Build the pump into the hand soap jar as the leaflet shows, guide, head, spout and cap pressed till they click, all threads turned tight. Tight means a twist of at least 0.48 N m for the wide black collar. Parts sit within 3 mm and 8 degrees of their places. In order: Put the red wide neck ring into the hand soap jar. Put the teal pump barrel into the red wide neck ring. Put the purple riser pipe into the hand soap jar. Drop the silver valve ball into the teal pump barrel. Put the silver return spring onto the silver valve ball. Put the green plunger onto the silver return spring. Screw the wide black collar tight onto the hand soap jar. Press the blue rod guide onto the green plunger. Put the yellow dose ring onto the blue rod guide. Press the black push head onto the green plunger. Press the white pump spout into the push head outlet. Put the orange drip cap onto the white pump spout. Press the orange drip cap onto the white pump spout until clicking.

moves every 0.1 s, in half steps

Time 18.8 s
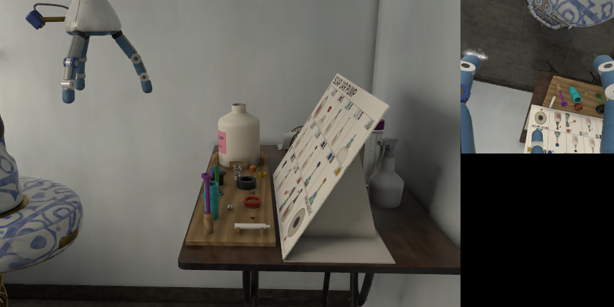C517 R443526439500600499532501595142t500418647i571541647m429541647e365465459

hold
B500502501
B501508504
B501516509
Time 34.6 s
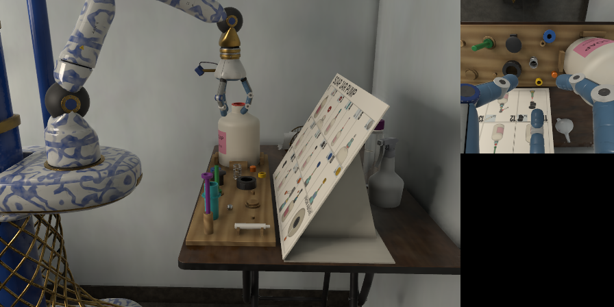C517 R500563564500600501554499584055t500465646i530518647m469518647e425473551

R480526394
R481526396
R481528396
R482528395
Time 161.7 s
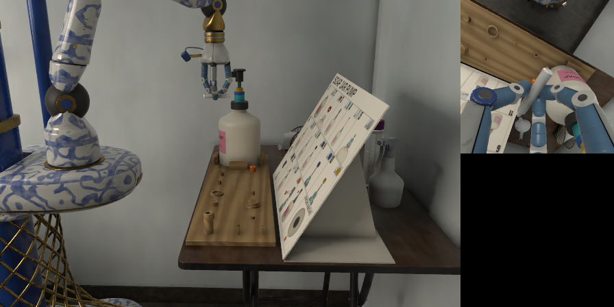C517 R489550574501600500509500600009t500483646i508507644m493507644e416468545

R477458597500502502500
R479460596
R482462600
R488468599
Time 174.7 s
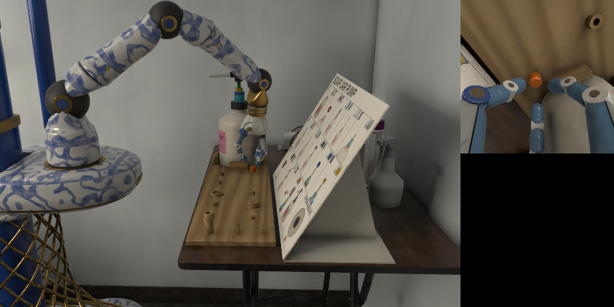C517 R519604581494599512447486584034t500475647i521512646m479513646e460499546

hold
hold
R500510498
R500522498
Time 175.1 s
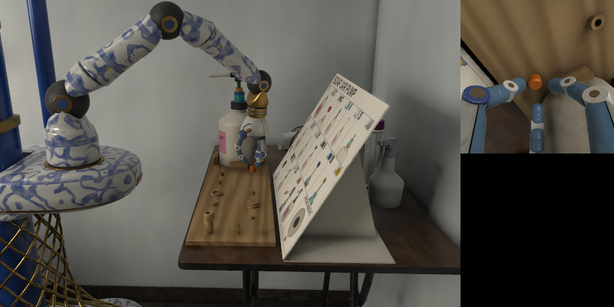C517 R519606581494599512447486584034t500475647i521512646m479513646e460499546

R502528500
R500526500
R500520500
R500512500
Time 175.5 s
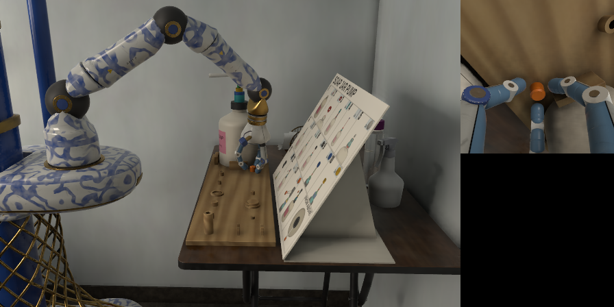C517 R519611581494599512447486584033t500476646i521512646m479513646e462502546

R500504500
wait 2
Rt500498500
hold
Rt500498501
R498500500
R500494500
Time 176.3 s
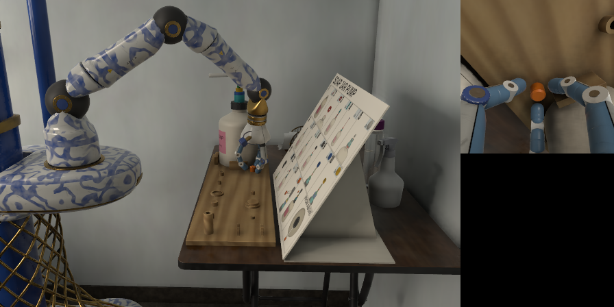C517 R519611581494599512447487584033t500475646i521512646m479513646e462502546

R500486500t500498501
R500472500
R500464500t500501500
R500470500
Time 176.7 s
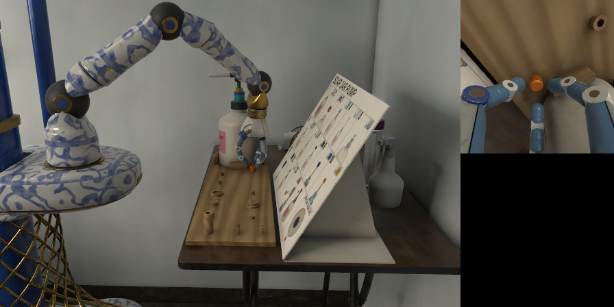C517 R519605581494599512447486584034t500474647i521512646m479513646e460500546

R500480500
R500494502
R500504500
R500506500
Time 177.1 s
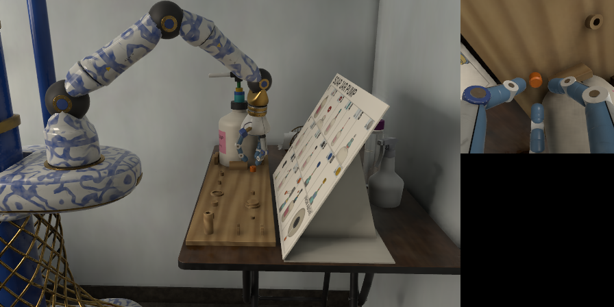C517 R519604581494599512447486584034t500475647i521512646m479513646e460499546

hold
hold
R498512500
R498522500
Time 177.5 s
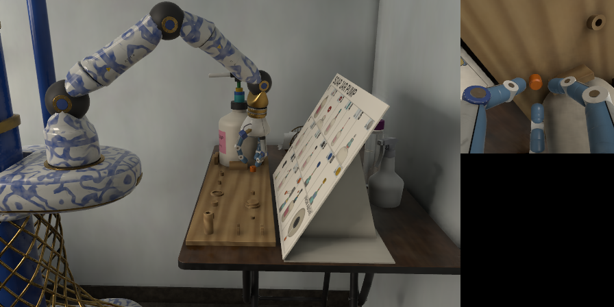C517 R519606581494599512447486584034t500475647i521512646m479513646e460499546

R498528500
R500526498
R500520498
R500512500
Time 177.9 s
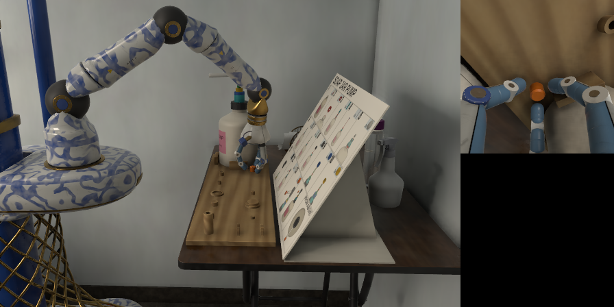C517 R519611581494599512447486584033t500476647i521512646m479513646e462502546

hold
Rt500499500
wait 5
R500500500t500498501
R500494500
R500486500
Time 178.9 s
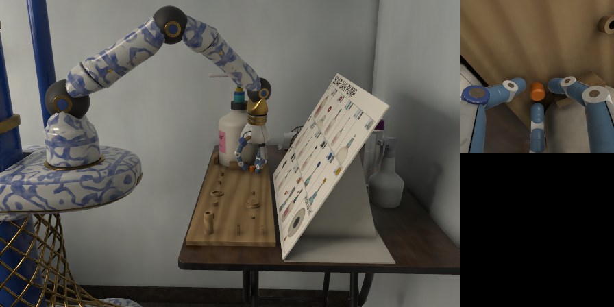C517 R519611581494599512447487584034t500474647i521512646m479513646e462502546

R500474500t500500499
R500466500t500501499
R500468500t500501500
R500478500
